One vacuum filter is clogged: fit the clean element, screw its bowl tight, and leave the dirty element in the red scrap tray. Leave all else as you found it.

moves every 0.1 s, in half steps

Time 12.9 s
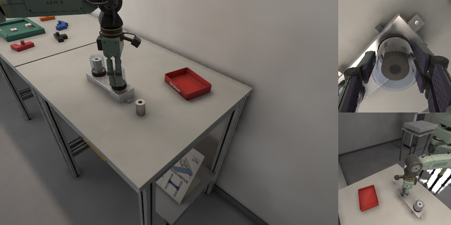C541 R459598403500600500505500400053e379540360

hold
R502500499500508500500
R502500499500546500500e502506503
R502500499500586500500
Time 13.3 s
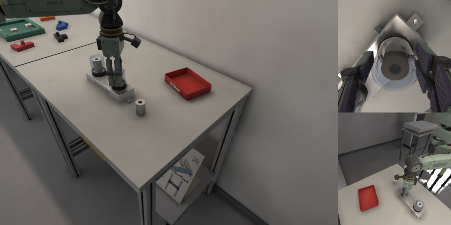C541 R459598403500600500500500400058e379540360

R500502500500608500500e498520508
R500502500500614500500
R500500500500614500500e500520507
R502500499500614500500
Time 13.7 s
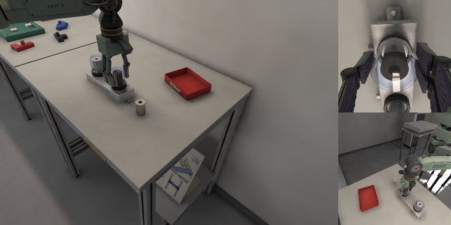C541 R459599403500600500430500428058e379545362

R500500500500614500500e499520506
R502502499500616500500
R500500500500616500500e501518506
R502500499500614500500
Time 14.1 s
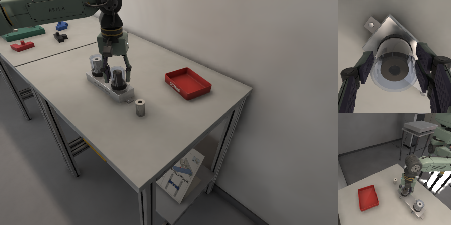C541 R459599403500600500400500501058e379549363

R500500500500616500500e499512503
R500502500500614500500
R501500502500614500500
R500500500500614500500e499514503
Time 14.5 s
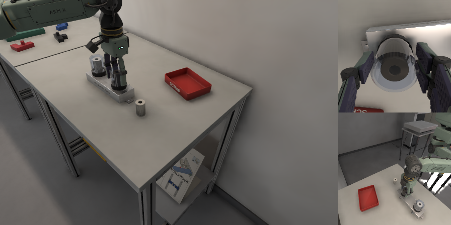C541 R459599403500600500440500580058e379553364

R500500500500616500500
R498500501502616499500e499510503
R500500500502616499500
R500500500501616502500e501510502
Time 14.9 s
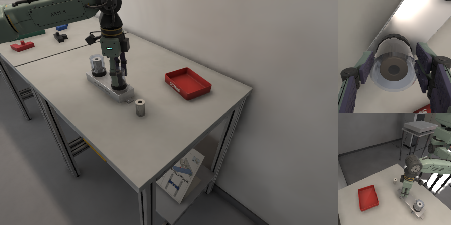C541 R459599403501600500518500598058e379556365

R500500500501616502500
R500500500500616500500e504508502
R500500500500616500500e499494498
R500500500500610500500e497480495
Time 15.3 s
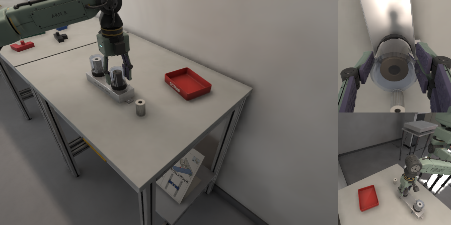C541 R459599403500600500584500554058e379557365

R500500500500572500500
hold
R500500500500504500500
R500500500500500500488
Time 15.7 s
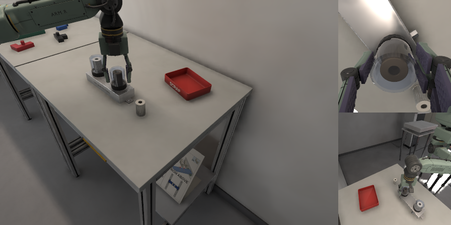C541 R459599403500600500597500525058e379555365

hold
R500500500
hold
hold
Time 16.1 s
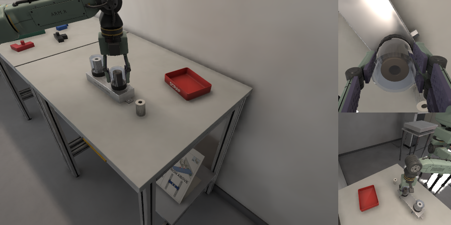C541 R459599403500600499597500525050e379555365

hold
R500500500502492499500
R500500500502454499500
R501500502500412500500e498486497
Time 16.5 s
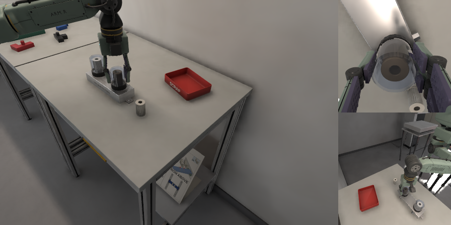C541 R459599403500600500590500544050e379555365

R501500502500388500500
R501500502500382500500e497482495
R501500502500382500500
R501500502500384500500e499480494
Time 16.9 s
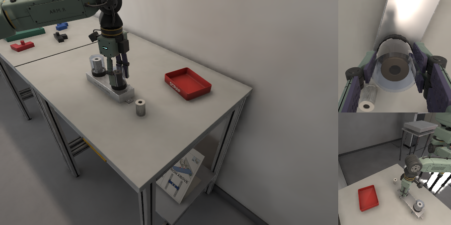C541 R459599403500600500538500592050e379552364

R501500502500382500500
R501500502500382500500e499480494
R501500502500380500500
R501500502500384500500e500478493
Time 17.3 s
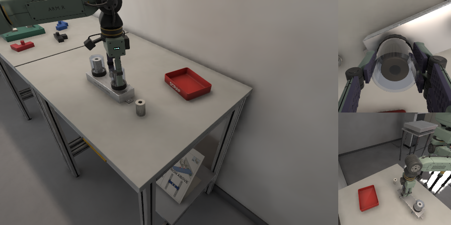C541 R459598403500600500448500585050e379548363

R501500502500382500500
R501500502500384500500e502476492
R501500502500382500500
R501500502500380500500
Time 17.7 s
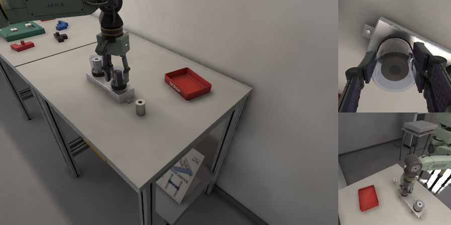C541 R459598403500600500402500518050e379544362

R501500502500384500500e500498500
R500500500500384500500
R500500500500384500500
R500500500500384500500e498506501
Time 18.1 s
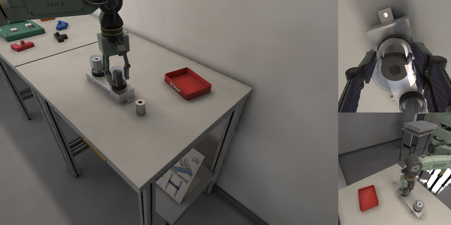C541 R459598403500600500414500448050e379542361

R500500500500384500500
R500500500500382500500e502488496
R500500500500384500500
R500500500500390500500e504476491
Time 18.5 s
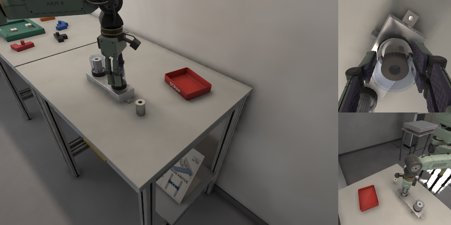C541 R459598403500600500490500401050e380541361

R500500500500430500500
hold
hold
R500500500500500500500
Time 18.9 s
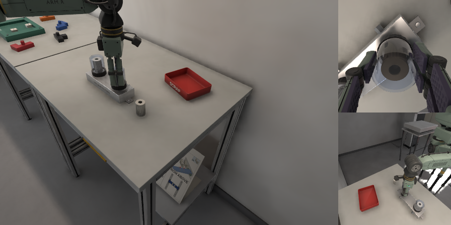C541 R459598403500600500511500401050e380539360

R500500500500500500510
R500500500500500500508
hold
hold
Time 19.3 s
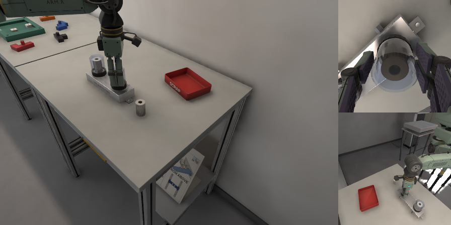C541 R459598403500600500511500401058e380539360

R500500500500508500500
R500500500500546500500
R500500500500588500500e497518507
R500502500500612500500
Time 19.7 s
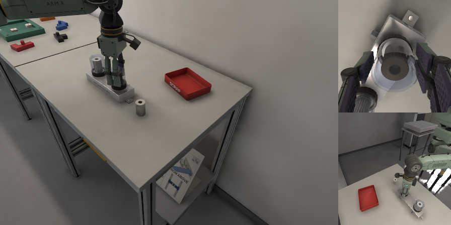C541 R459598403500600500481500402058e379541361

R500500500500616500500e498522508
R500500500500616500500
R500500500500618500500e500520507
R500502500500616500500
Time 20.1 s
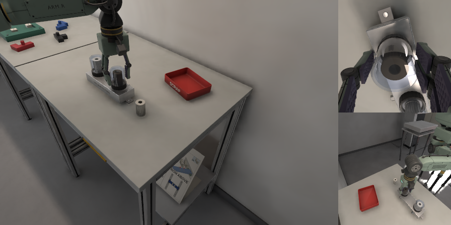C541 R459598403500600500410500457058e379546362

R500500500500616500500e500516504
R500500500500618500500
R500500500500614500500e500516504
R500502500500618500500
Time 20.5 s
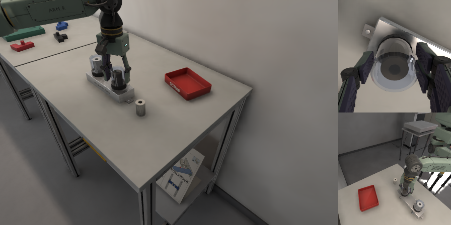C541 R459598403500600500407500538058e379550363

R500500500503616501500e500514504
R500500500500616500500
R500500500500618500500e502512503
R500502500500618500500
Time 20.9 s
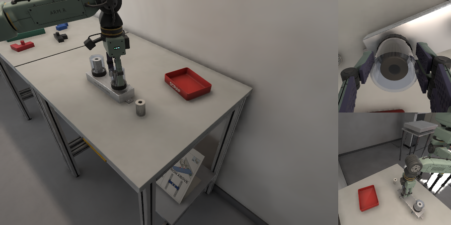C541 R459598403500600500465500594058e379554364

R500500500502616499500e502510503
R500500500500618500500
R500500500501618502500e501510502
R500500500501618502500
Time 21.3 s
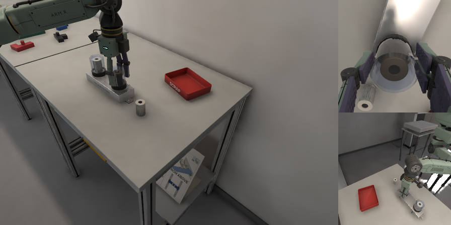C541 R459598403500600500545500589058e379556365

R500498500500618500500e500502500
R500500500500618500500e498484497
R500502500500610500500
R500500500500570500500e499494498
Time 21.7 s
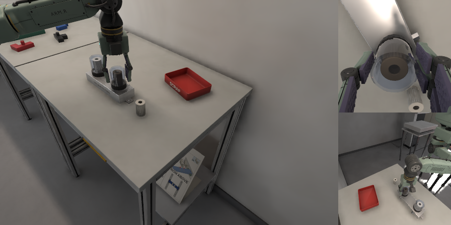C541 R459598403500600500593500537058e379555365

R500502500500528500500
hold
R500500500500500500488
R500500500
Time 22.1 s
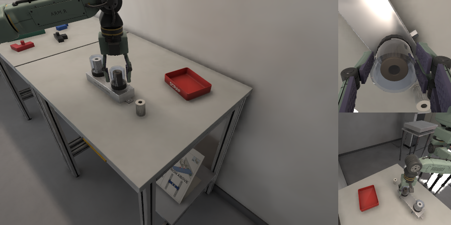C541 R459598403500600500597500525057e379555365

hold
hold
hold
hold
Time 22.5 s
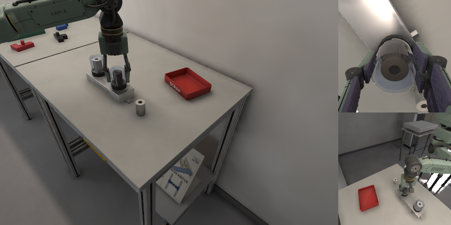C541 R459598403500600500597500525050e379555365

R500500500500492500500
R500500500500454500500
R500500500500412500500e495490496
R502500499500390500500
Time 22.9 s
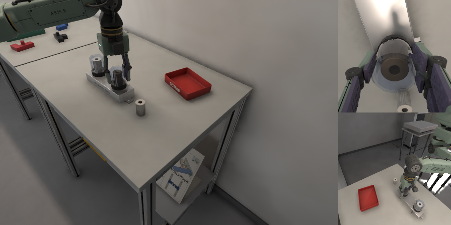C541 R459598403500600500579500562050e379554365

R502500499500384500500e497482495
R502500499500382500500
R501500502500384500500e500482496
R501500502500380500500
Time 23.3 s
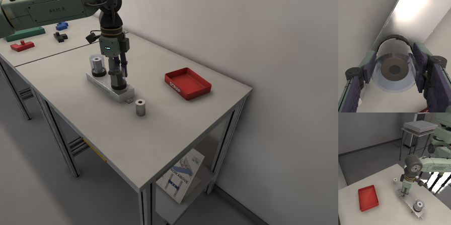C541 R459598403500600500518500598050e379551364

R501500502500382500500e499480494
R501500502500384500500
R501500502500384500500e500478493
R501500502500382500500
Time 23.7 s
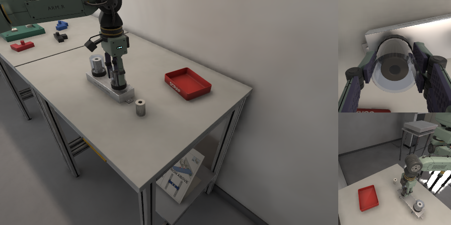C541 R459598403500600500431500572050e379547363

R501500502500380500500e503476493
R501500502500384500500
R501500502500384500500e502474492
R501500502500382500500e501494497
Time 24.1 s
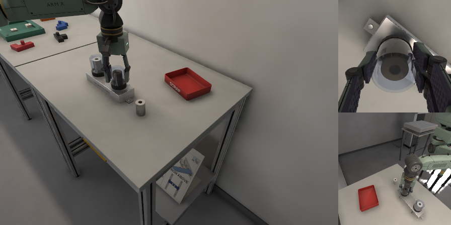C541 R459598403500600500400500497050e379543361

R501500502500384500500
R501500502500384500500
R501500502500384500500e498504501
R498500501500384500500
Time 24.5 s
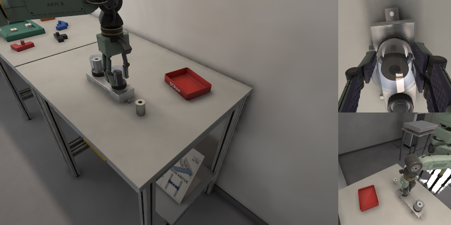C541 R459598403500600500434500425050e379543361

R498500501500382500500
R500500500500384500500
R500500500500392500500e505478492
R500500500500430500500
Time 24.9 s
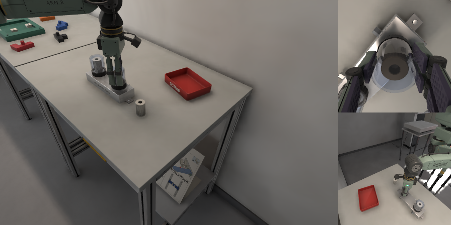C541 R459598403500600500506500400050e379540360

R500500500500470500500
hold
hold
R500500500500500500510
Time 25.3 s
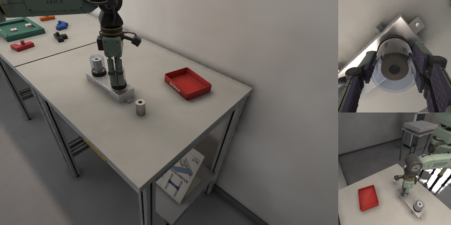C541 R459598403500600500512500401050e380539360

R500500500500500500508
hold
hold
R500500500500508500500
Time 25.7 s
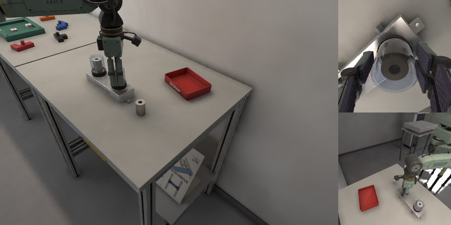C541 R459598403500600500512500401058e380539360

R500500500500546500500
R500500500501588502500e500518507
R500500500500614500500
R500500500500618500500e498522508
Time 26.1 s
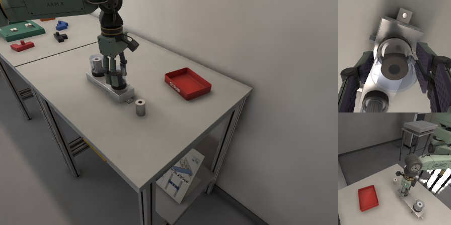C541 R459598403500600500451500413058e379543361

R498502501500616500500
R500500500501616502500e501518506
R502500499500618500500
R500500500500618500500e501518506
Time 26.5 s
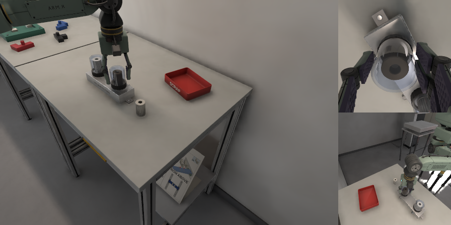C541 R459598403500600500403500478058e379548363

R500502500500614500500
R500500500500616500500e500514504
R500500500500618500500
R500500500500618500500e502514503
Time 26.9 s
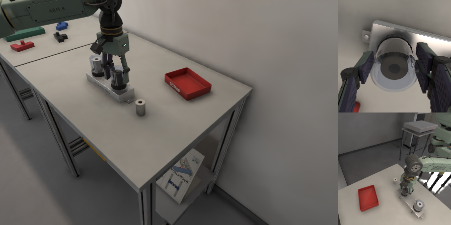C541 R459598403500600500412500548058e379551364

R500500500500616500500
R500500500501616502500e505512504
R500500500500616500500
R500500500500616500500e502512503
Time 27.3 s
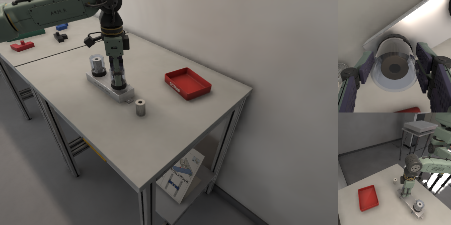C541 R459598403500600500486500599058e379555365

R500500500500616500500
R500500500502618499500e498508501
R500500500502616499500
R498500501501618502500e498486497
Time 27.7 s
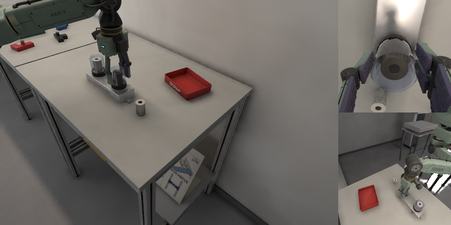C541 R459598403501600500555500583058e379557365

R500502500501618502500e501482497
R500500500500608500500
R500500500500568500500
R500500500500528500500
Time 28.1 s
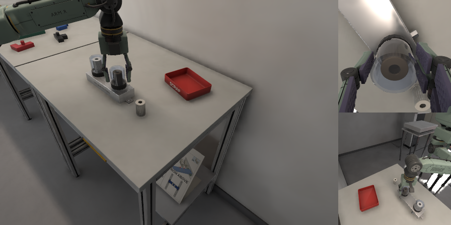C541 R459598403500600500596500527058e379556365

hold
R500500500500500500486
R501500502500498500500
hold
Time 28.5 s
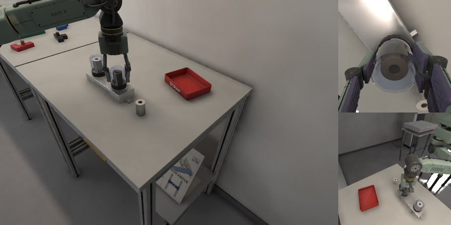C541 R459598403500600500597500524051e380556365

R500500500
hold
R500500500500500500493
R500500500500492500504e499492498
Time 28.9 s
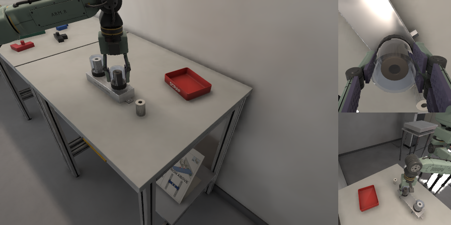C541 R459598403500600500597500525050e380556365

R500500500500454500500e498488497
R500500500500412500500
R500500500500388500500e498486497
R502500499500384500500
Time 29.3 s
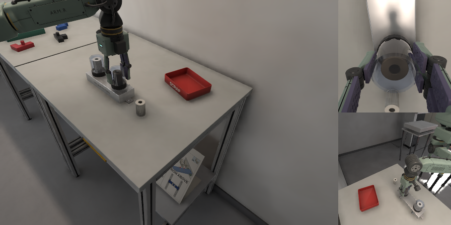C541 R459598403500600500564500577050e379554365

R502500499500384500500e497482495
R501500502500384500500
R501500502500382500500e499482494
R501500502500382500500
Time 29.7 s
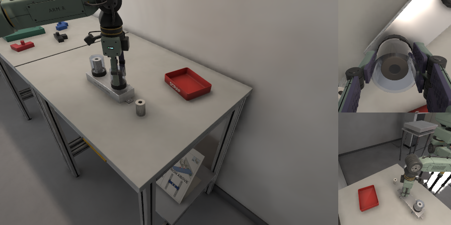C541 R459598403500600500487500599050e379551364

R501500502500384500500e499480494
R501500502500382500500
R501498502500384500500e500476493
R501498502500380500500
